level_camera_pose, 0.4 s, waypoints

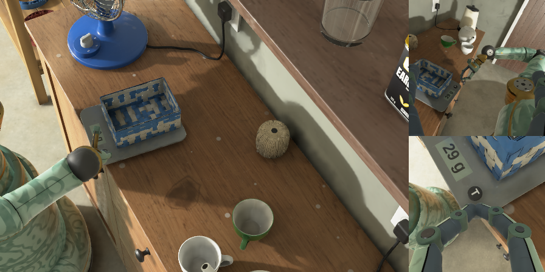R -200 1180 755, 7 75 65, 99 0 -11, 0, tips 0 -5 97, 0 2 97. L -396 853 1020, 64 15 -75, -71 -26 -65, 83, tips 0 50 96, 0 -49 97. Camera 2046, 2 83 56, 100 -2 0
R450795439507575565599500489000t500500500i500500500 L401713505564515425429474435083t500500500i500500500

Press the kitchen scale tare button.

R450796439507575565599500489000t500504497i500493496
